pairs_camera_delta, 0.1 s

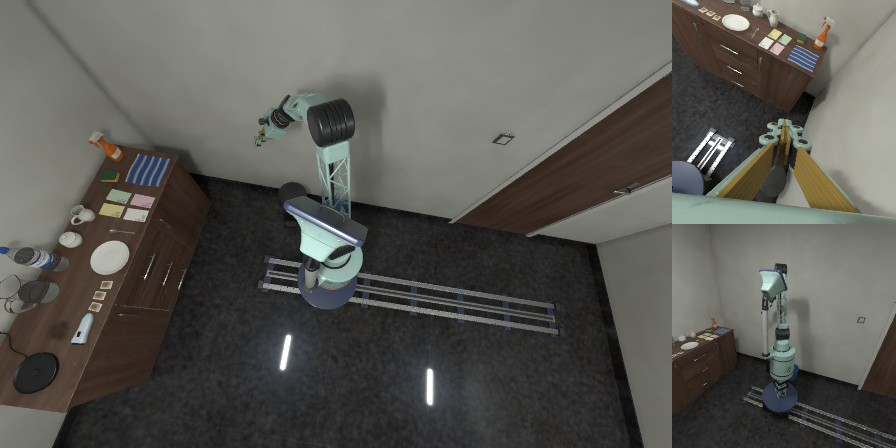R -430 -434 1415, -67 25 70, -15 -97 20, 0. Base. Camera 1627, 10 -36 -93

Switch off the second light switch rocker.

position x=+0 y=+0 z=+0 rotation rx=+0.4 ry=+0.5 rz=+0.2 grip=+1 | base forward=-41 left=-37 turn_left=-7.5
